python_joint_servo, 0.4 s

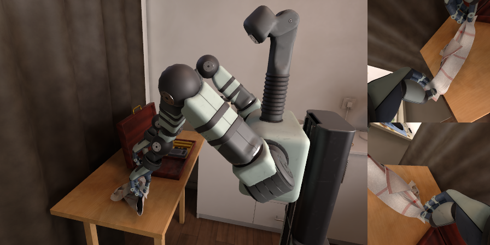R joints 139 -2 15 105 3 -3 -10, 540 -83 126, -9 -1 -100, 94 33 -9, 1, tips 14 35 103, 18 48 105, 3 48 105, -11 44 102. L joints 140 9 42 123 47 3 21, 451 100 135, -14 -1 -99, -98 -15 14, 0, tips 13 -36 103, 18 -48 105, 4 -47 104, -11 -43 102. Torso joints 720. Base. Camera 147 720 637, 24 -91 -34, -97 -25 1
right.servo_j([2.422, -0.033, 0.266, 1.832, 0.056, -0.044, -0.168])
right.gripper.move(0.001)
right.move_thumb(0.014, 0.035, 0.103)
right.move_index(0.018, 0.048, 0.105)
right.move_middle(0.003, 0.048, 0.105)
right.move_ring(-0.011, 0.044, 0.102)
left.servo_j([2.438, 0.161, 0.730, 2.154, 0.812, 0.053, 0.361])
left.gripper.move(0.000)
left.move_thumb(0.013, -0.036, 0.103)
left.move_index(0.018, -0.048, 0.105)
left.move_middle(0.004, -0.047, 0.104)
left.move_ring(-0.011, -0.043, 0.102)
torso.move(0.720)
base.move(0.000, 0.000, 0.000)

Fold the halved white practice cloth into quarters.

right.servo_j([2.715, -0.009, 0.323, 2.038, 0.130, -0.209, -0.019])
right.gripper.move(0.000)
right.move_thumb(0.014, 0.041, 0.101)
right.move_index(0.017, 0.042, 0.103)
right.move_middle(0.003, 0.046, 0.104)
right.move_ring(-0.011, 0.043, 0.102)
left.servo_j([2.610, 0.224, 0.833, 2.203, 0.863, -0.200, 0.362])
left.move_thumb(0.014, -0.042, 0.100)
left.move_index(0.017, -0.043, 0.103)
left.move_middle(0.004, -0.045, 0.104)
